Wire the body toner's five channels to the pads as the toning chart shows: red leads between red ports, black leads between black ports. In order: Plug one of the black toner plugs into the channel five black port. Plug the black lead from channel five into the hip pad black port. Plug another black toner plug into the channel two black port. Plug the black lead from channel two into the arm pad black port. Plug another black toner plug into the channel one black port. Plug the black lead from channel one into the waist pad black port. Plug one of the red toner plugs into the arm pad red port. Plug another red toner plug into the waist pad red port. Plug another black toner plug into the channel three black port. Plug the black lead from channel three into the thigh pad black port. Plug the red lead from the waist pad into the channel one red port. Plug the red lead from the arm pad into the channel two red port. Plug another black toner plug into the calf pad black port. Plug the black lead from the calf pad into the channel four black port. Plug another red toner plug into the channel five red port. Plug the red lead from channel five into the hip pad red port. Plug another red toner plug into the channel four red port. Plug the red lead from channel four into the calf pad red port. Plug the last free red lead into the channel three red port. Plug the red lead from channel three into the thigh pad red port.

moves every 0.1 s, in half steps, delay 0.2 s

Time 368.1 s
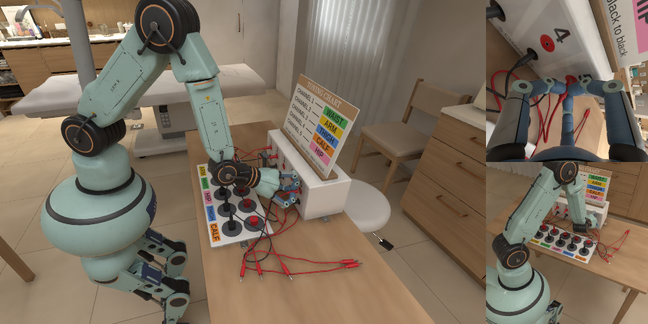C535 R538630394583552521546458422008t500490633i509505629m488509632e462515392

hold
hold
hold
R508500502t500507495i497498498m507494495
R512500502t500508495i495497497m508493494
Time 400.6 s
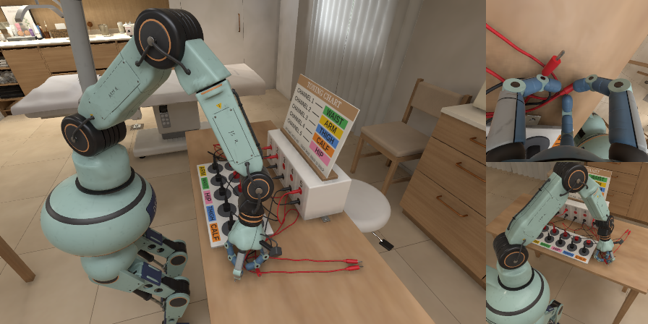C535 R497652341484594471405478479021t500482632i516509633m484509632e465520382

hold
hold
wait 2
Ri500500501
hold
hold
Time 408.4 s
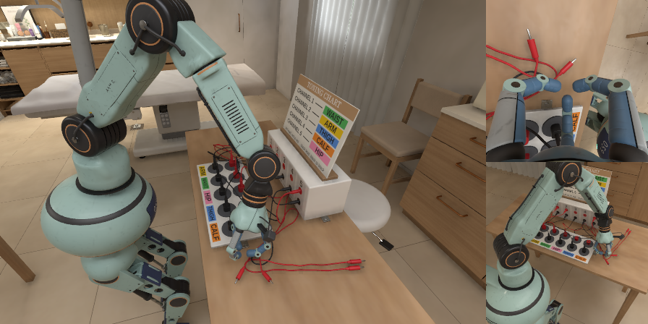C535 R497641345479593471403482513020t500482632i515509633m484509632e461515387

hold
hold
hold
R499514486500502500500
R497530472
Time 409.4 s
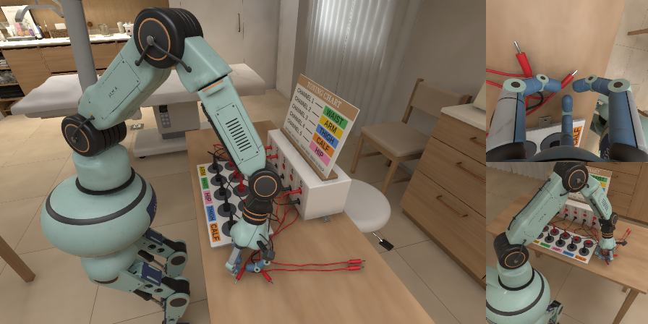C535 R497649339478593471403482515020t500482632i515509633m484509632e465521382

R500518498
hold
Ri501500501
hold
Ri501499502
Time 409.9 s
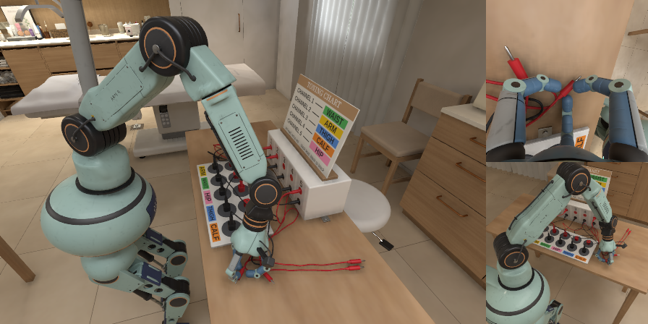C535 R497652339478593471403482516020t500482632i516510631m484509632e467523381

Rt500499501
hold
Ri501500503
hold
Rt500504501i497498502m504497501
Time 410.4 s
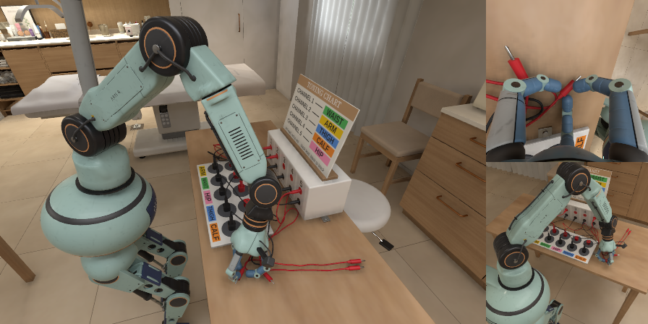C535 R497652339478593471403482516020t500482632i516509631m485509632e467523381

Ri497498501m504497500
Rt500505500i496498501m504497500
R500508500t500505500i496498501m499500500
Rt500504500
Rt500504500i499499501m499500499
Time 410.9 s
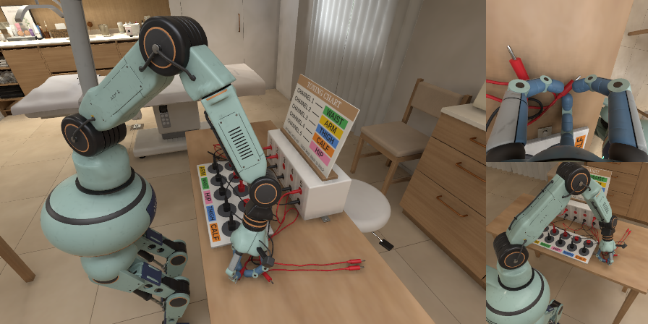C535 R497652339478593470403482516014t500488633i515509632m487508633e467523381

Rt500501499i499499500m503498498
Rt500502497i497497498m506496496
Rt500504496i494496497m508495495
Rm507496496
R500500502i495498499m506496497
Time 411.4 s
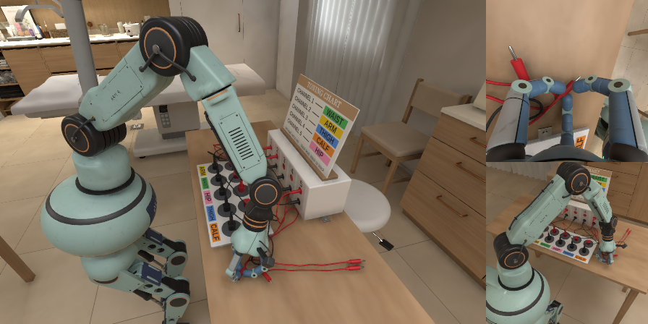C535 R497653338478593471403482516011t500489632i513507629m488508632e467523381

R502490506i498499501m505495497
R506476512i501501502m504495497
R509462516t500503498i503502503m502495498
R509454518
R509452518i501501502
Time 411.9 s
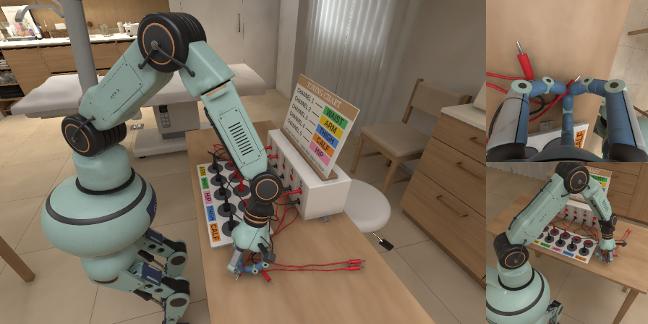C535 R498648341478593471403482516009t500489632i511506630m488508632e465520383

R509458516t500503497
R508476508
R502494502
hold
hold
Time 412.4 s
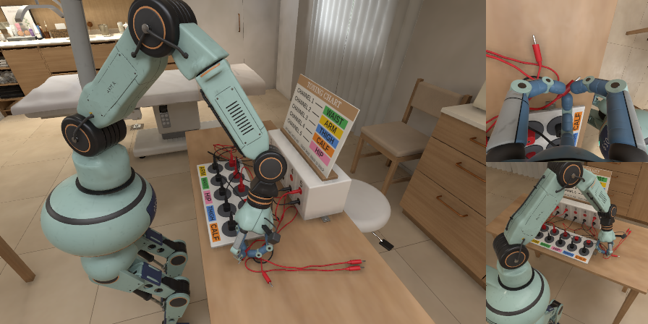C535 R500639344478593471403482516011t500489633i512507631m488507632e461515386

hold
R510486496492476496500
R522470493484454489500
R528462495482444489500
R528464497482442491500t500504497i500499500m502496498
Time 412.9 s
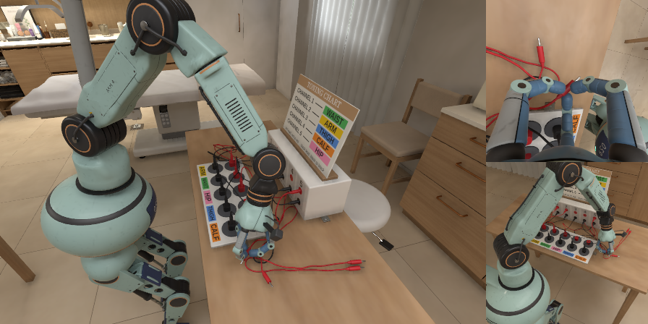C535 R502636343487592462401486500011t500489633i512507631m488507632e459512389

R530466499482442495500
R532468505482444497500
R534472513482444499500
R533474519482444503500
R535476525482444503500
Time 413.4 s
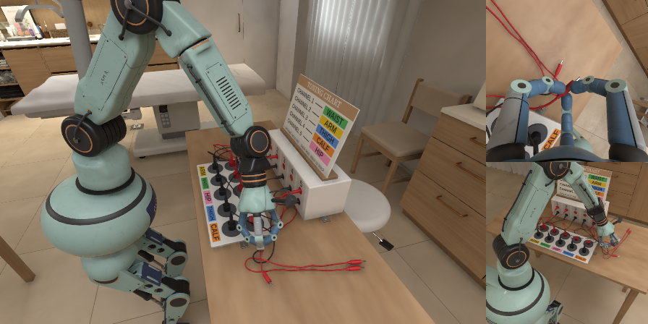C535 R513626344518583447418483446011t500489633i512507631m487507632e452505394

R535478529482444503500t500505496i500499499m503496497
R535478535480444503500t500506496i499498499m504495497
R533480539480444503500i499498499
R530478545480444503500
R528478551478442503500t500505496
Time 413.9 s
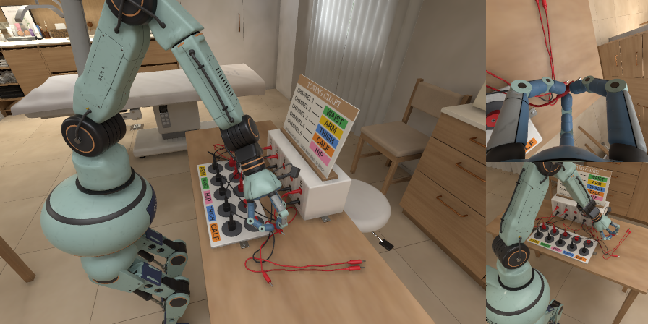C535 R522620352541575448452469418010t500489633i512506630m487507632e448502399

R522478555480444499500
R518480557482448497500
R509488534490468498500
R504494512i501501501
R502498500500498500500i502502502m503496498
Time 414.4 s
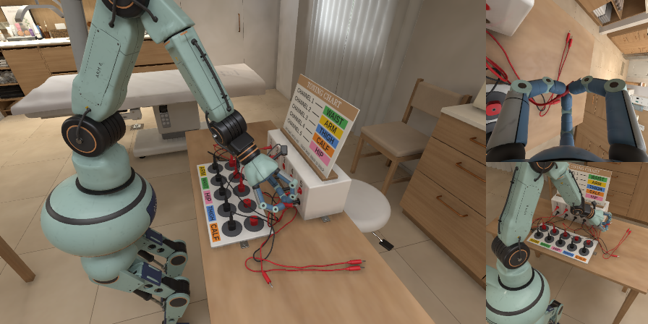C535 R528615366562567459492454412009t500489632i511505630m487507632e444499402

hold
Rt500504497
R500502504498496500500
R499508528492480498500
R498512556486462493500
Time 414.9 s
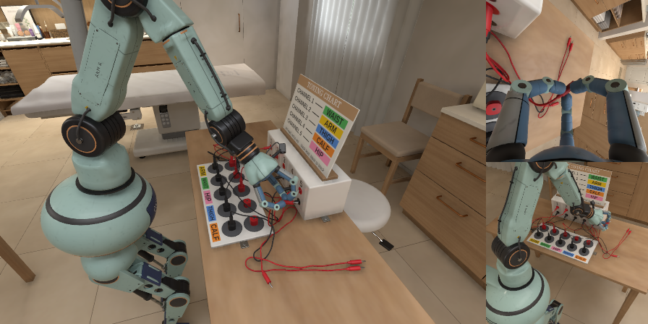C535 R528615367564566460495452412011t500489632i513507631m487507633e444499402

R495512574488452492500
R493514586496446490500t500505496i499499499m504496497
R488518596504446490500
R486524602510448494500i498499499m505495497
R490538600514452499500
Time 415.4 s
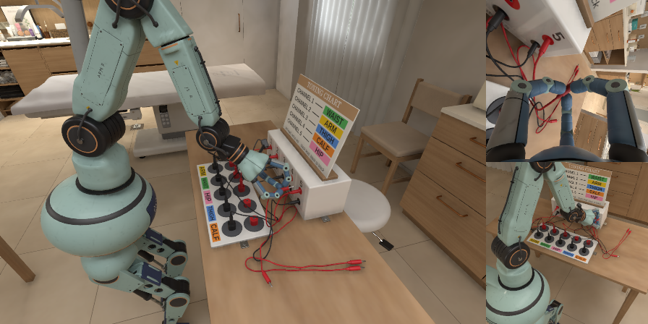C535 R527618387580559486526446420010t500489632i513506631m487507632e446500403

R499550590516458501500
R512558562512470502500m505495496
R521556535508482504500
R519540517
R510520506502496502500
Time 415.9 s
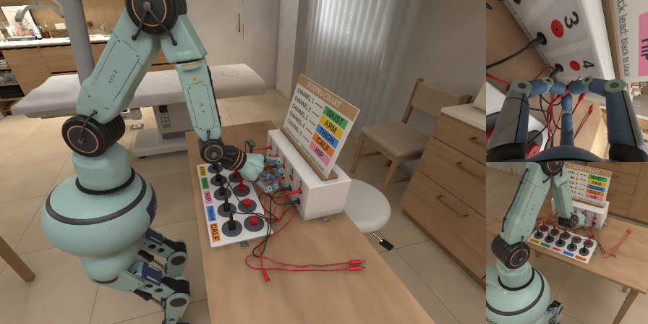C535 R529633409578560518552455428009t500489632i511506630m488507633e458510403

R504508502502498500500i502501501m503495497
Rt500504497i502501502m503496498
hold
hold
Ri501500500
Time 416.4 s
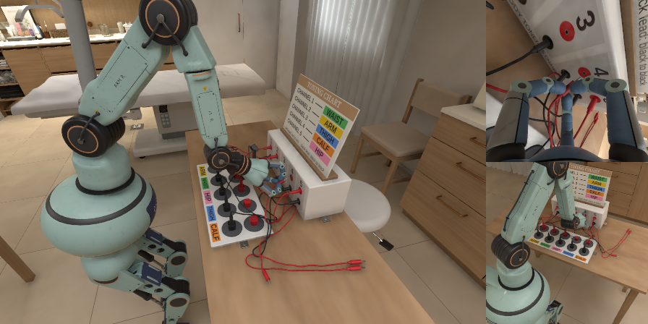C535 R530634409578560520553455428011t500489633i513507632m488507633e461512402

R500496502
R504488508
R508490508
R514502501t500503497i501501501m502497498
R518510495
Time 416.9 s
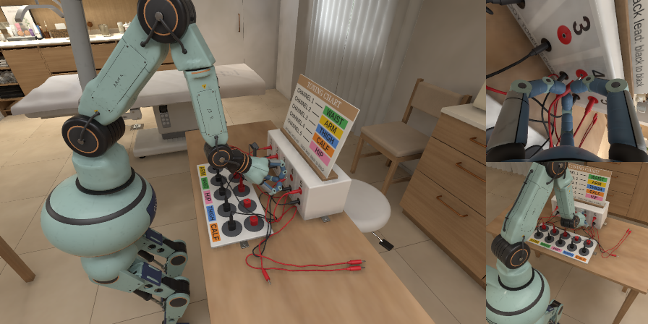C535 R530633410578559520553455428011t500489633i513507631m488507633e460511403

R518510495
R512506496t500503498
R506502498i499500499m501498499
R504498502502502498500i498500499m502497498
R502494504504502496500t500504497i498499499m503497498
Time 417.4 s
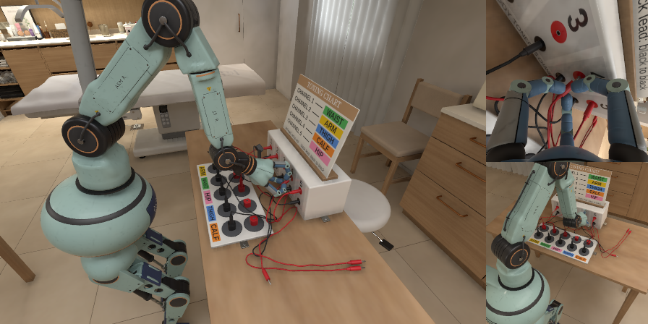C535 R534634409578559520553455428012t500488633i514507632m487507632e462513402

R498492504506502494500
R498490502506504492500t500503498m502498500
R500488502506504492500
R504486504508504492500m502497499
R504490504506502494500
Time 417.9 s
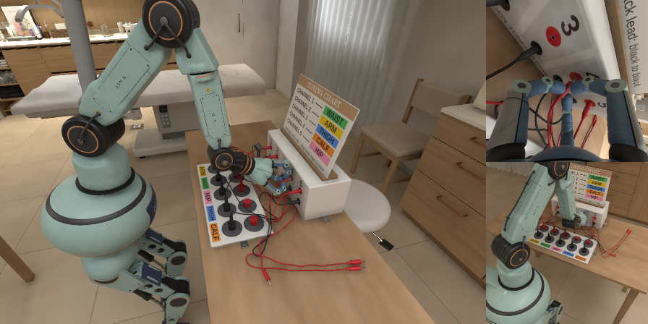C535 R534631410582553521547457423011t500488633i512507631m487508633e462514402

R504494504i500501500
R506496502
R504500500
R502504500
hold
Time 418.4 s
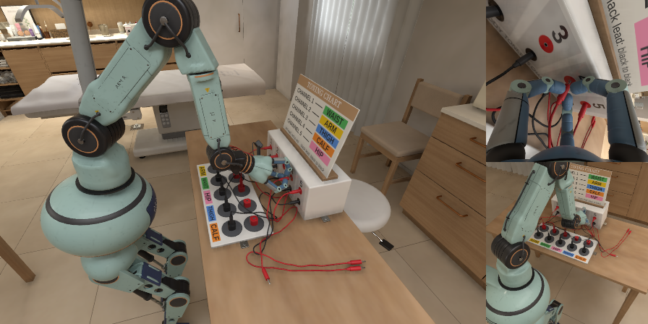C535 R535630411583551521546457422011t500488633i512507631m487508633e462514403

hold
hold
Rm501498499
hold
hold
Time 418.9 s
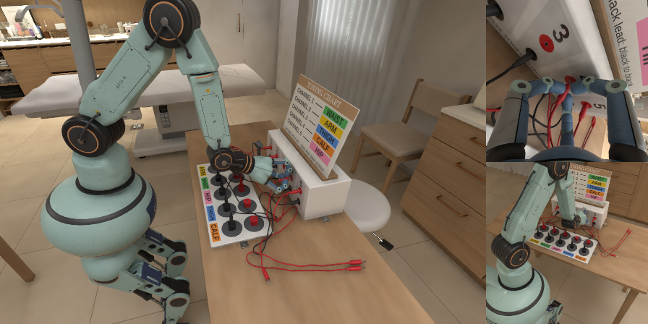C535 R535631411583551521546457422011t500489632i512507631m487508632e462514403

hold
R504502500
R506502502t500505497i498498499m504495498
R508500502t500506496i497498498m505495497
R508500502t500507495i495497497m507494496
R508500502i495497497m507493495
R508500500t500508494i495497497m508492494
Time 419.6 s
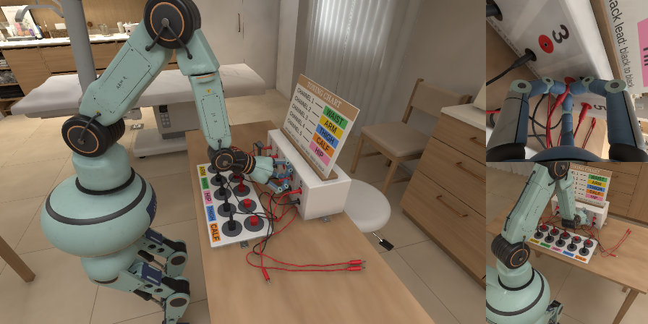C535 R536631411583551521546457423008t500489632i509505629m488508632e463514403

R506500500t500509493i496498497m509491493
Rt500510493i496498497m510490492
Ri497498497
Ri497498498
Rt500511491i496497496m511488490
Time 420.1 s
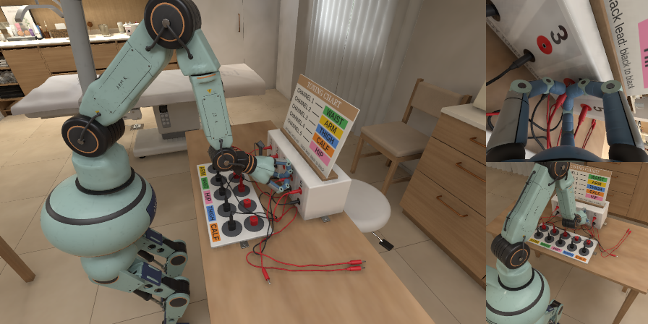C535 R536631411583552521546457423005t500489632i506504627m489508632e463514403

R504500502t500513490i494496495m513488489
R504500504m513487489
R506498504
R508498502
R510498502
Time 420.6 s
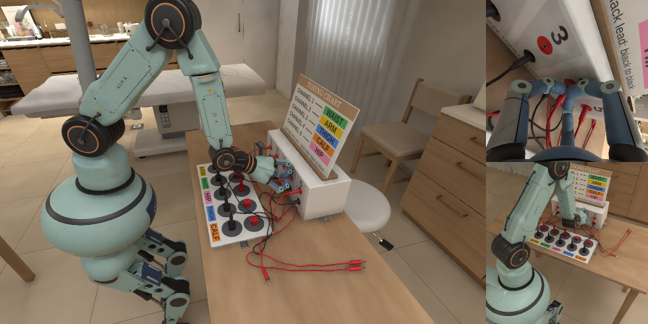C535 R536631411583552521546457422004t500489632i505503626m488508632e463514403

R508500502i496497498m514487488
R510500502
R510498502
R510498502
hold
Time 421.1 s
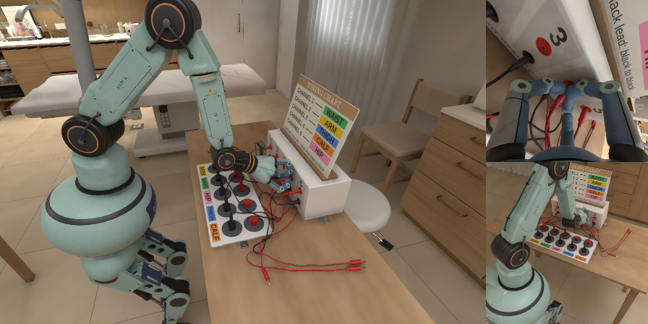C535 R537631412583552521546457422004t500489632i504503625m488508632e463515403

hold
R514498503t500518484i492494493m520484480
R516498505t500515488i493495494m517487485
R516500505t500505497i498498499m506495496
Rt500499500i502501501m500501500
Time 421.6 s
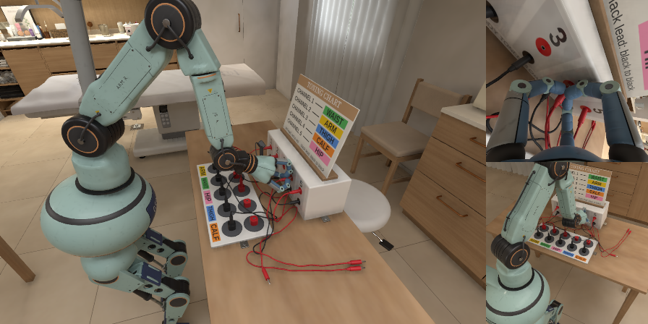C535 R537631412583552521546457422003t500489632i503502624m488507632e463515403

R514500503t500497500i505502502m498502500
Rt500496500i507504503m497503500
hold
Ri508505506
Ri509505507m500499500
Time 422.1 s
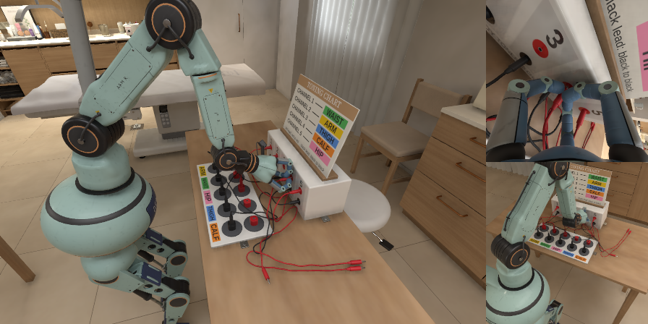C535 R538631412583551521546457422006t500485632i501501620m485509632e463515403

R504502502i510506508m501499500
R478504493i511507509
R454504486t500505500i511506514m504497500
R462504489i504502508
Rt500505500i500499504m504497500
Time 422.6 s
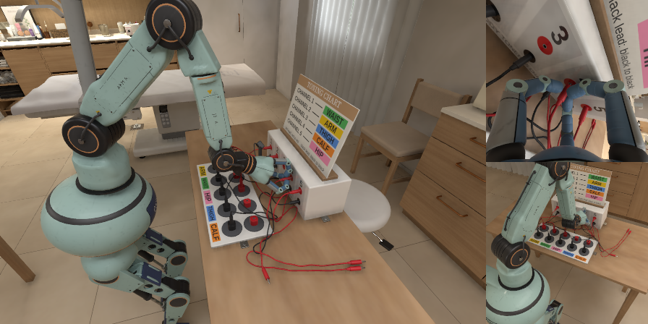C535 R533631410583551521546457422013t500486632i511507629m486509632e463514402

Rt500505500i496497500m504498500
Rt500505500i495497500m504498500
Rt500499500i495497500m499500500
Rt500508494i490494492m510494492
Rt500516488i481489481m520488482
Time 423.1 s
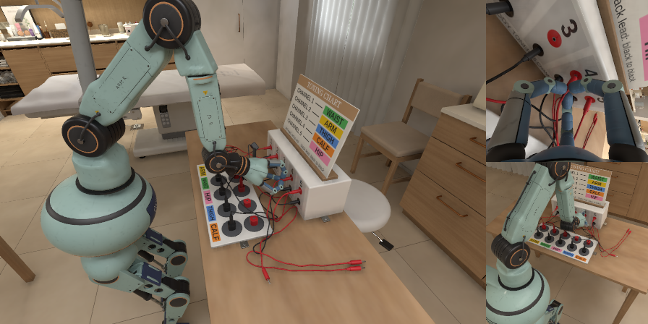C535 R531631410583551521546457422006t500491633i509505634m489506633e462514402

Rt500514491i484491485m518490486
R506502502t500513491i486492488m517490487
R512500502i487492489m516489486
R518498505t500513490m517489485
R524498505i486491488
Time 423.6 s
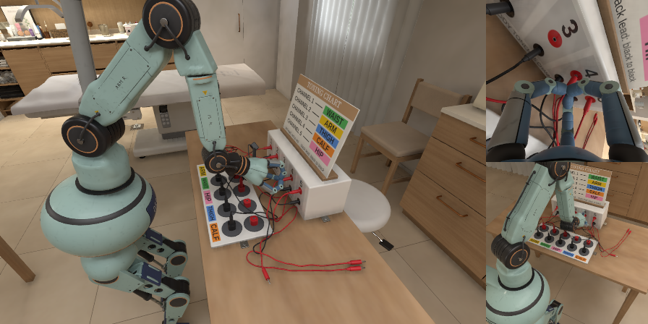C535 R531632410583552521546457422002t500492632i506504630m491507633e462514402

R528500507m518488484
R526502507t500514489i485491487m519488483
R524500505t500515489
R524502505t500516488i484490486m520487482
hold
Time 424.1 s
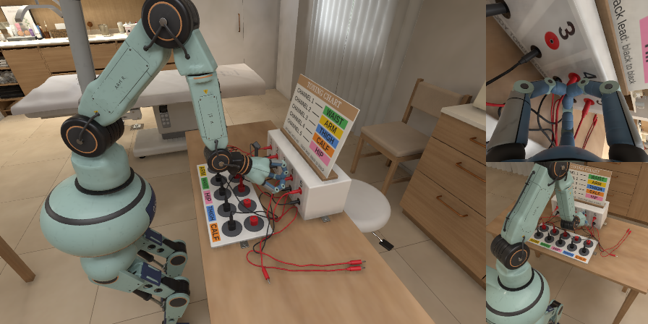C535 R533631410583552521547457422002t500492632i506504629m490507632e462514402

R522502505i483490485m521487481
R512502502t500517487i482490484m521486480
R502502500
R502502500t500511491i488493490m516490486
R506502500t500499497i500500498m504497495
Rt500491500i509505502m495502499
R506500502t500490501i511506503m493503500
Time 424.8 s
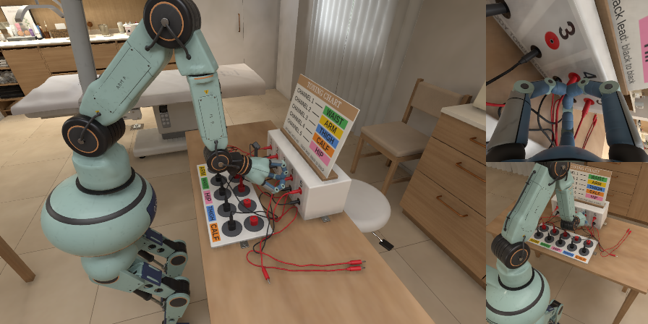C535 R533631410583551521546457422002t500491632i506503629m491506632e463514402

R496492500t500490502i511506504m492504502
R486484497t500496501i506503503m496502502
R484484495t500499500i501501501m499500501
R490490498t500501500
R496494500
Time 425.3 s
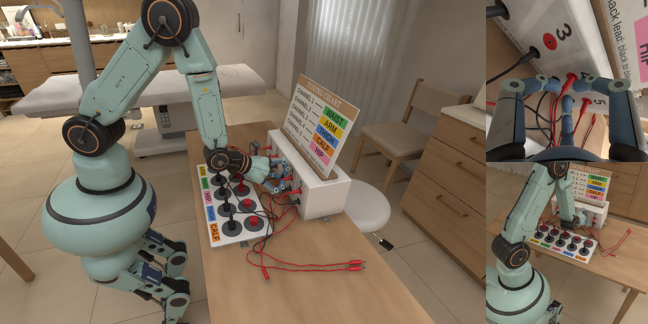C535 R531629410583551521546457422023t500480633i517509633m484510633e460512402

Rt500501500
hold
hold
hold
R490488498
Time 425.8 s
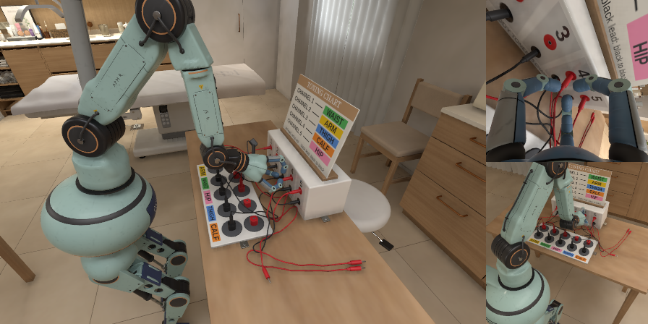C535 R530628410583551521546457422021t500482633i516509633m484509633e459511402

R478476489502504502500
R465466467511518514500
R458460442523534527500
R467456429527544531500
R477456421525550531500
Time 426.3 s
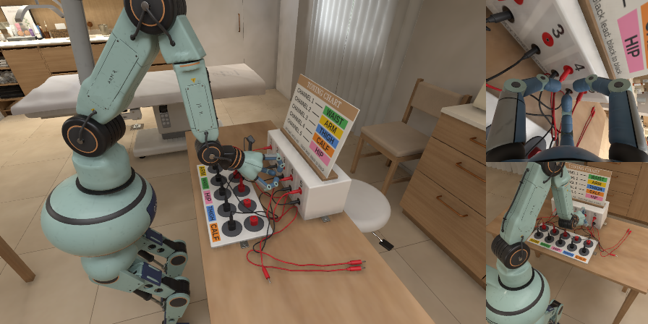C535 R523621403580558515539469413021t500482633i516509633m484509633e448502401

R487460417521554527500
R493466414519556525500
R493478414517556525500
R489490414513558525500
R485502415511558524500
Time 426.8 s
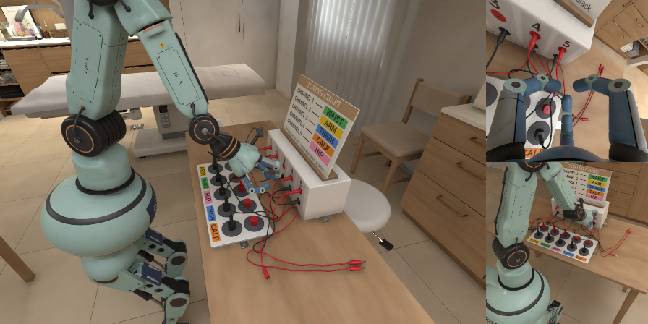C535 R518612380566575494497494400021t500482633i516509633m484509633e432493401

R483516419509558524500
R481532421505558526500
R479546421503558526500
R477568427501554528500
R476586437499546530500
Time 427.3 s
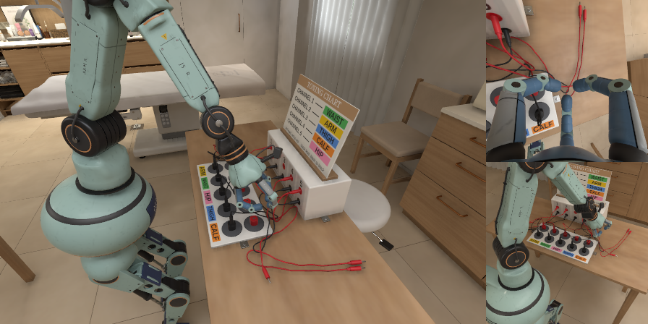C535 R513618360541588474451497413021t500482633i516509633m484509633e439497397

R480584455497534526500
R483572471497524518500
R489548486498512510500
R494526494498504506500
R498510498500502502500
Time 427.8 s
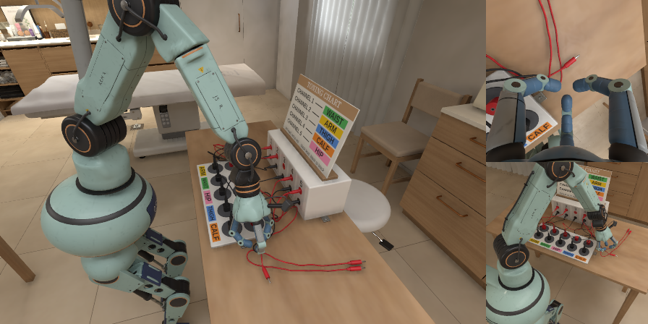C535 R506639346510593465427483434021t500482633i516509633m484509633e456509389

hold
hold
hold
R517514485500504502500
R531528471500508502500
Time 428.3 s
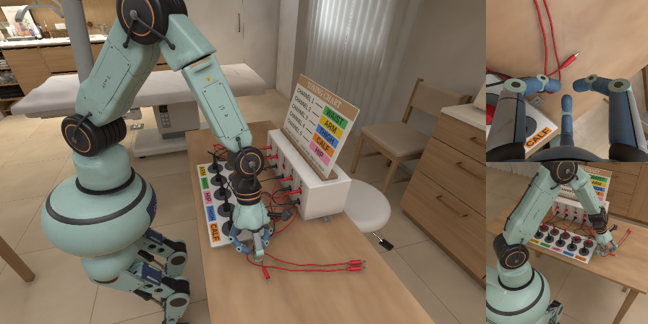C535 R506641345508593465426482435021t500482633i516509633m484509633e457510389

R531534471500508502500
R523532479498508502500
R515530485
R510528490500502500500
R504522496500502500500
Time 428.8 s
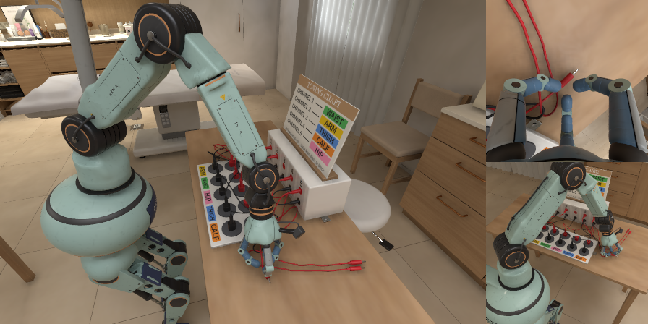C535 R512649339504593464422480440021t500482633i516509633m484509633e465520384

R502516498
R500510500
hold
Rt500498502
hold
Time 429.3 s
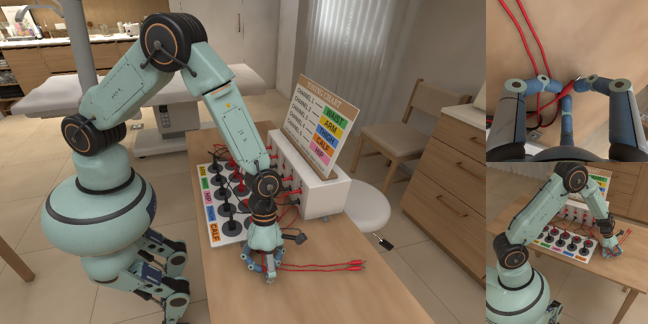C535 R513652339504593464422481441020t500483631i516510632m484509633e466522384

Rt500503502i496497501m505497500
hold
Rt500504501m501500500
Rt500504500i496498500
R498510500t500505500i495498500
Rt500504500
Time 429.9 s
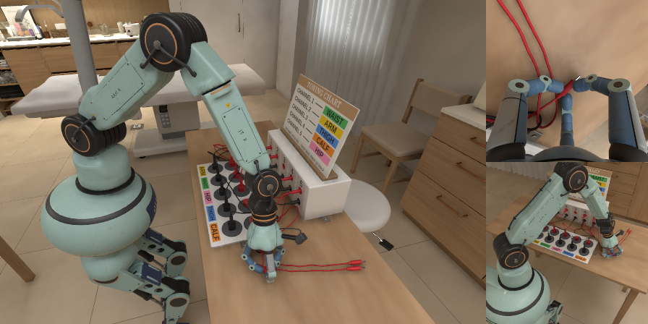C535 R513652339504593464422481441016t500487633i516508632m486508634e466522384

Rt500499500
Rt500499499
Rt500501499i501500501m501499499
Rt500503498i498499499m504497497
Rt500505498i496497498m507496496
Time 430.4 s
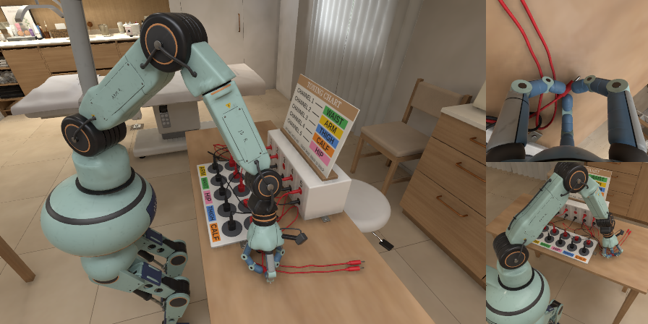C535 R513652339504593464422480441014t500488632i514508631m485509633e466522384

Rt500505497i494496498m507495495
R496506500
R496496504t500505497
R494482510i498499500
R493466516
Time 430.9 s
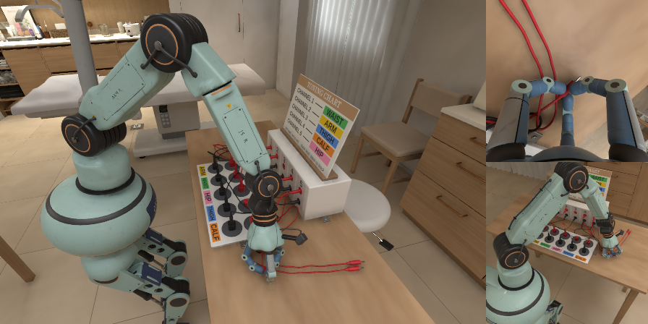C535 R513652339504593464422480441008t500490632i509505629m487509632e466522384

R493458520t500504498i501501502m504496498
R493452522
R493452520i501501501
R496470512m504496497
hold
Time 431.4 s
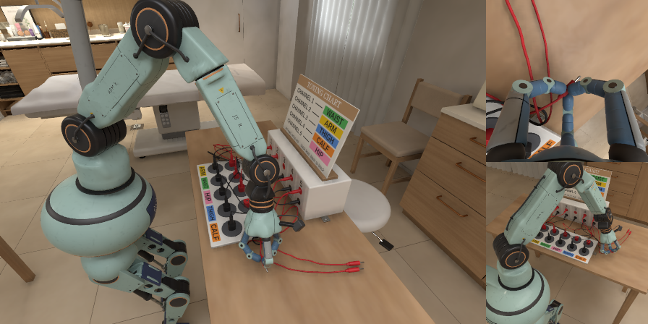C535 R511642344504593464422480441008t500490633i509505630m488509633e460513388

hold
hold
hold
hold
hold
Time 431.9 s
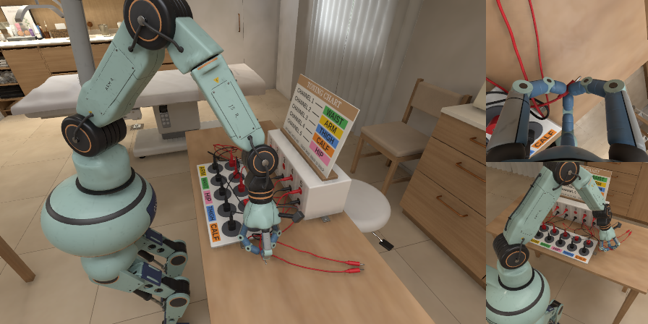C535 R511639345504593464422480441008t500490633i510506629m488509633e459512389

R514482507498476508500
R527464515493454516500
R531460519491446520500
R529462521491444522500t500504497i499499500m505495496
R525468525493446524500t500505497
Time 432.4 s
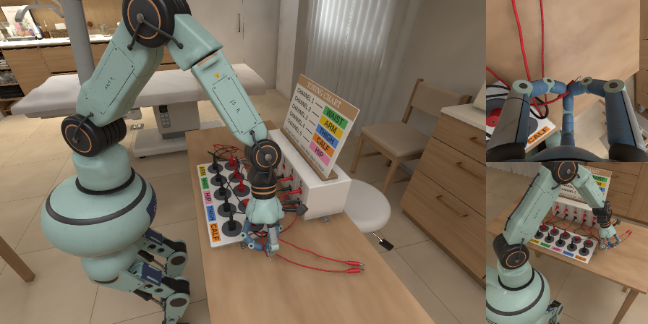C535 R514634347505592462439473426008t500490633i510506629m488509633e458511392

R523472529495448526500t500505496i498499499
R519474533495448526500
R517478537495446526500i499500500m506495496
R513480536495448526500
R507484538497448528500
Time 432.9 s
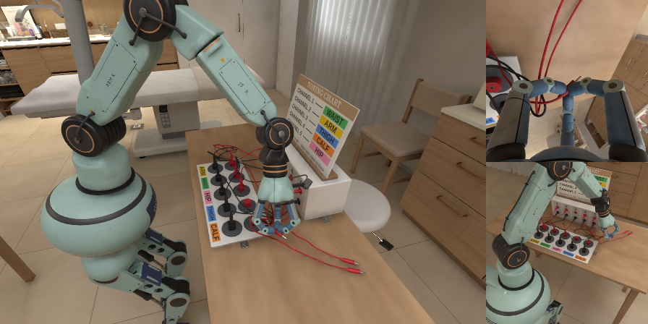C535 R521626354504591459491459409007t500490633i508505629m488509633e457509397

R503486538497448530500
R499488538497450530500
R497492538497450532500
R493494538499450532500
R487494538501452532500
